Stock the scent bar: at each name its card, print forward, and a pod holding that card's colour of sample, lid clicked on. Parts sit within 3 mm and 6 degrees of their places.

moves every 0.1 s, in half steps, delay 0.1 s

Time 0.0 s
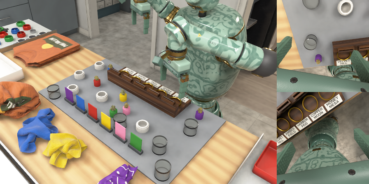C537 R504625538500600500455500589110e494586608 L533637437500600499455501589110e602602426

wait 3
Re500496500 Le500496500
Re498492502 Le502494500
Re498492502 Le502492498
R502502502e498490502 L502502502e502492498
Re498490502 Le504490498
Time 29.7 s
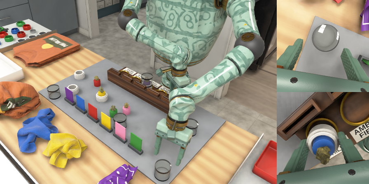C537 R546683481500600500461500592055e491608523 L527679391484596475416500554072e593595438

hold
R500506498
R498514498
R500518498
R500520500
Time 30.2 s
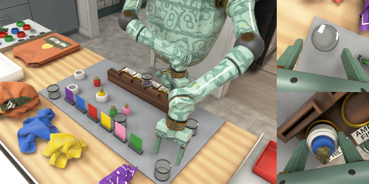C537 R546686480500600500461500592055e492609524 L527679391484596475416500554072e593595438

R500518500
R500512500500502500511
hold
hold
hold
hold
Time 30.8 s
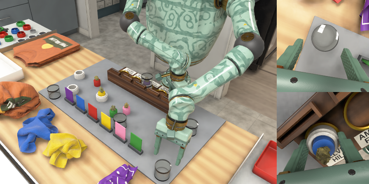C537 R546689480500600500462500592055e493611524 L527678391484596475416500554072e593595438

hold
hold
hold
R500496500500498500500
R500468502498492500500e488490496
R498438500498486502500
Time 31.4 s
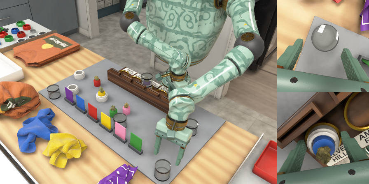C537 R546686480500600500459500591066e492610524 L527679391484596475416500554072e593595438

R486420495498482502500
R470418491498478502500
R443440480498476502500
R419472469500476504496
R409494465500476504500
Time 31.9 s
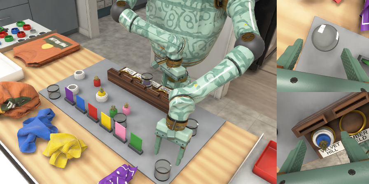C537 R534670476498600498441501581062e481597522 L527678391484596475416500554072e593595438

R405502465498476502500e457492516
R405508467496476502500e457498518
R403510468496476502496e463496517
R405508473498476502500e467496517
R405508477498476504500e469498517
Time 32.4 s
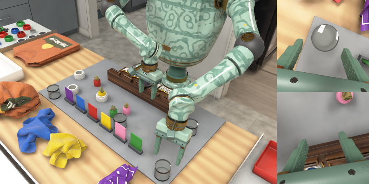C537 R508672467497600495424501565058e471595527 L527678391484596475416500554072e593595438

R403510480498476504500
R402512486498478502496
R402514490496476502500
R408518495496476502500
R434524498498482502500
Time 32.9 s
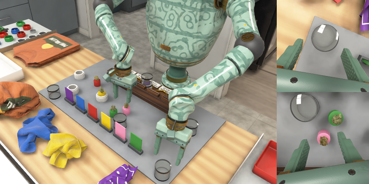C537 R484675463496600492412501548054e464595531 L527679391484596475416500554072e593595438

R462526499498488502500
R484514499
hold
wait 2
R502500500
R502512502 L496512498500500502500
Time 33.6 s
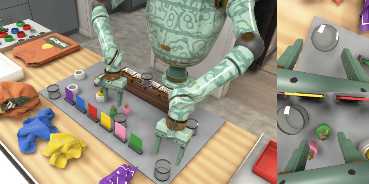C537 R476679463496599491409500541054e462598533 L527678391484596475416500554072e593595438

R502534502500500502500 L488536492
R500546500 L487556486
R500546498 L487562484
R498538498 L490550488498500500500
R500524500 L494532494
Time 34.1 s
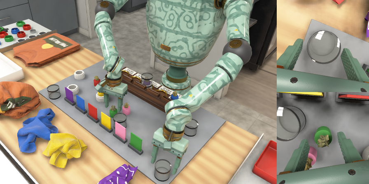C537 R476689463495599491409499541054e467604532 L524691388484596476416499554072e582605443

R500510500 L498516496
hold
R500500500
R502500500500500500478 L500498500500500500476
hold
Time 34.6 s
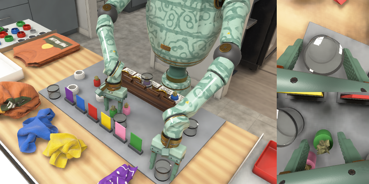C537 R476692463495599491409499541049e468606532 L524694387484595475416500554072e579607445

R500498502
hold
R500498500500500500497
hold
L500494502500500500490
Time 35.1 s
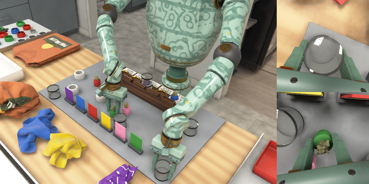C537 R476692463495599491409499541034e468605532 L524694387484595475416500554055e579607445

L500464502
R500494502 L500430502500502500500
R500466502500502500500 L500408506e545434472
R500434504500504500500 L493398516500502500500e539430473
R492414514500506500500 L476418543502504500500e525446483
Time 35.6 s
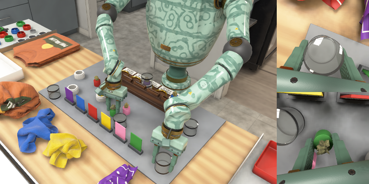C537 R476687463495599491409499542034e464601533 L523678388483595475417500555055e589595439

R483412529500506500500 L458444569502504500500
R466436553500508500500 L447476584
R449464574500508500500 L443496592500504500500
R443486584502508498500e433486576 L443504594
R441494586502508498500e441494580 L443506594500504500500
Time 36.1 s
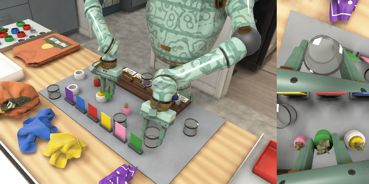C537 R467670475494599490412500548034e447590547 L511669408482595475419500558055e585589438

R441498588502508500500 L443508594
R441500590500508500500 L443506594502504500500
R441500590500508500500 L443506594e443500518
R441498586502508500500 L443506594500504500500e439500522
R441498586502508500500 L441506594500504500500e437504528
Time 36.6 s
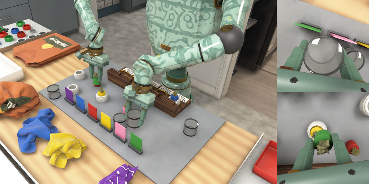C537 R453670497494599491416500554034e436588566 L497671431482595476420500560055e574590441

R441500586502508500500 L443506592500504500500e437508532
R441500586500508500500 L443506592500504502500e437508536
R443498586500508500500 L445506592
R443498586500508500500 L443504592500504500500
R443504584502508500500 L443506592
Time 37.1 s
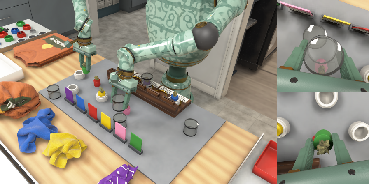C537 R436669520493599491420500560034e431585591 L481673456481595477422500563055e556592451

R447524576502508500500 L443506592500504500500
R456542564500508500500 L443506594
R473548541500506500500 L443506592500504502500
R489544518500504500500 L447504588500504502500
R498524504 L460502569
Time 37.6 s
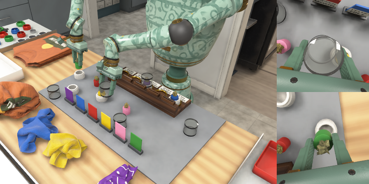C537 R424677539493599492425500566034e432587606 L465675482481595477424500565055e539596469

R500506500 L472502549
L485500525500502502500
hold
hold
hold
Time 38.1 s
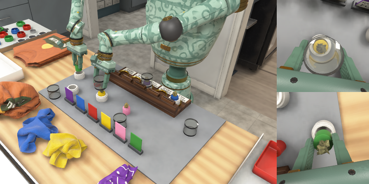C537 R423680540493599492425500566034e432588605 L458675494479595478425499566055e533599479

hold
L502500500
Le496494502
L502500498
R502500500
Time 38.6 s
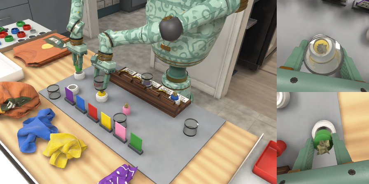C537 R423680539493599492425500566034e432588605 L459676493479595478425499566055e533598479

hold
hold
R500506500 L502512502
R498516500 L502526504
R498520500 L502536504
R500522502 L502540502
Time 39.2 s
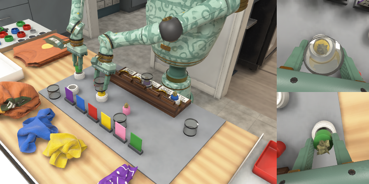C537 R423683539493599492425500566034e432590604 L459679494480595478425499566055e533601481

R502524500 L502534500
R502524500 L502526500
R500520500 L500522500
R500514500500500500536 L500522500
L502524500
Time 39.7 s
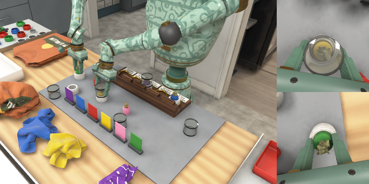C537 R423689539493599492425500566035e432593602 L459687494479595478425499566055e533606485

R500502500 L502530500
L502532500
L502526500
R496504498 L504504500
R498506498 L504476500
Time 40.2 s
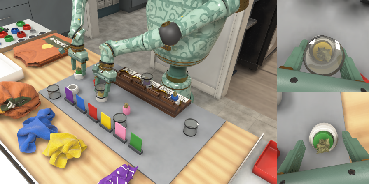C537 R424690540493599492425500566070e432593602 L459688494479595477425499567055e533607486

R502510500 L510438500e499456464
R504516502 L520412499e504436448
R502516502 L546420490500500498500
R500512502500500500483 L571440483
L589460481
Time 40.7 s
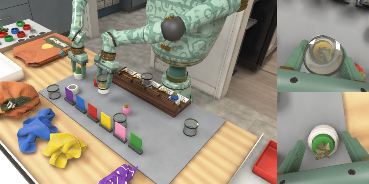C537 R423694540493599493425500566070e433595601 L466672492479595478425499567055e538593469

R502500500 L599474484
R502498500500500502497 L600482490
R502492500 L600484498
R506466500500496500500 L602486504
R518436501500492500508 L604488508
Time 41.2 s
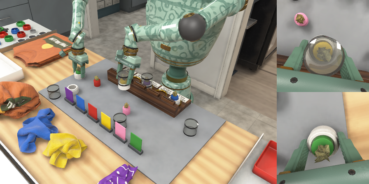C537 R423694539493599493425499566054e433595601 L489666489479595478425499567055e550586455

R544426502500488500500 L604488514
R572434499500484500500 L601488518
R590448497502482498500 L603492520
R600462496502482498500 L599502520
R604468496500484500500 L580532515500500498500
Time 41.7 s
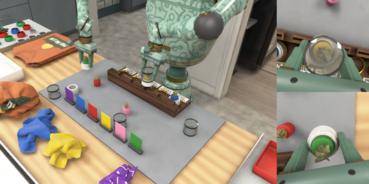C537 R440676539494599492417499555054e432587606 L519663493479595478425499567055e562582446

R604470496500484500500 L560560512e518560497
R604470496502482498500 L534560507500500498500e524574499
R602472496502484498500 L514544503e528566499
R602480496500484500500 L504524500e518538501
R596498495500482500500
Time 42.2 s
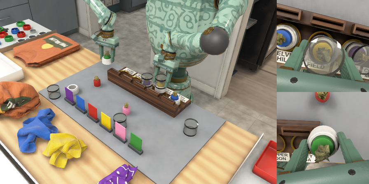C537 R469668537495599491409499542054e431587594 L530676495481596478425500566055e568597445

R570538497500484498500
R542574500500484498500
R518574501500488500500
R506554500500492500500
R500528500
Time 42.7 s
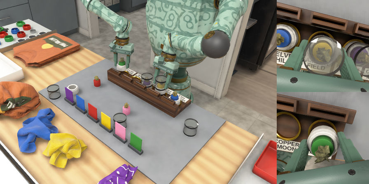C537 R482680537497600491404499529054e433596584 L530676495481596478425500567055e568597445

hold
R500500502500498500500
hold
hold
R502504498 L500508498
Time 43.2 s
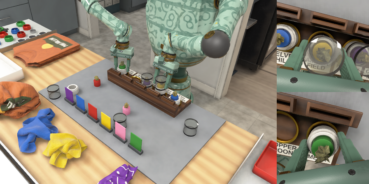C537 R482683537497600491404500527054e434598584 L530676495481596478425500566055e568597445

R502510498 L498516496
R502516498 L498522498e508522504
R502520500 L500522500e514530505
R502518502 L502518502e514530505
R500512500498502500512 L502512500500500500511e512524504
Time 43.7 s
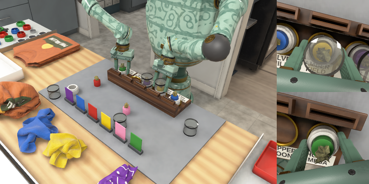C537 R483687536497600491404500527054e434601583 L529681495481596478425500566055e570603446

R500506500 L500506498e508512502
R500502500500500500500
hold
hold
hold
R500494500 L500494502
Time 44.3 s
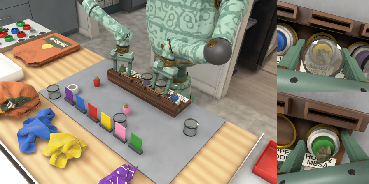C537 R483689536497600490404500527066e435602583 L529683495481596478425500566066e571604446

R500466502502506500500 L500468502502500498500
R500434502502514498500 L502438502504500496500
R496410500504520498500 L504418500506500494500
R488408496504522498497 L506412494506500494503
R461440481504522498500 L517426469506500494500
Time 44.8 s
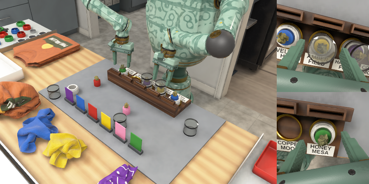C537 R481671536497600493408500540065e432592585 L530666494484597482425500567069e572592443

R433478466506524496494 L532450443508500492500
R419512457506524496500 L541484423508500492500
R415532457504524498496 L545510416506500494500
R415540457504524498500 L547522416506500494500
R421540461502522498500 L547522418506500492500
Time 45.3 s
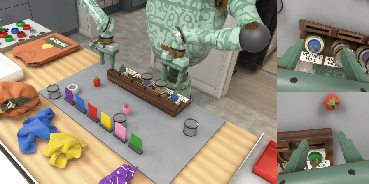C537 R462673526499600498418500558055e431590587 L539662477489599488426500567069e593586437

R437532468502516498500 L547522416506500492500
R457522478502512500500 L545522416506500494503
R478510489 L547522418508500494500
L547524418508500492500
R500500500 L543532423506500492500
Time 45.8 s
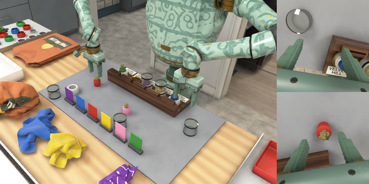C537 R450679520500600500426500567055e432593583 L553669451496600496425500567072e620586439

L536542433504500494500
L524544455504500496500
L513538480502500496500
L504522494
hold
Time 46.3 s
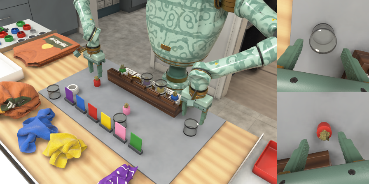C537 R450680520500600500426500567055e433593583 L558679441500600500425500567072e622589440

hold
hold
R502522504500500498500 L500526502500502500500
R502544506 L500552502
R502550504 L500562500
R502542502 L500556500500500502500
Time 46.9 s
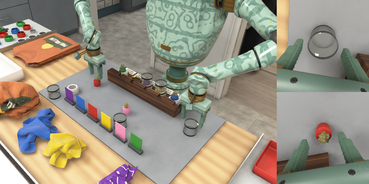C537 R450684521501600500426500567055e433596583 L558685441500600500426500567072e620592440

R502530502 L502538500
R502518502 L502522500
R500506500 L500508500500500500500
R500502500
hold
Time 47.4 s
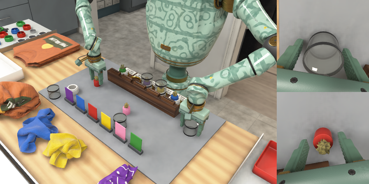C537 R450692521500600500426500567055e434600581 L558694441500600500426500567072e617597440

R500498500500500500477 L502500502500500500476
hold
hold
hold
R502500502
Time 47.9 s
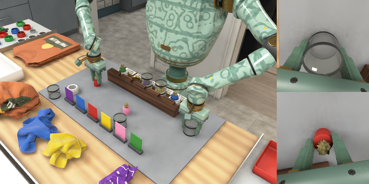C537 R450692521500600500426500567034e434600581 L558694441500600500426500567055e617597440

R502500502500500500497
L500494500500500500490
L500464500500498500500
R500494500 L498432502500494500500e518464497
R496466498 L486414511500492500500e510456494
R486438494 L469412521500490500500e494460492
R461428481 L443434538500490500500
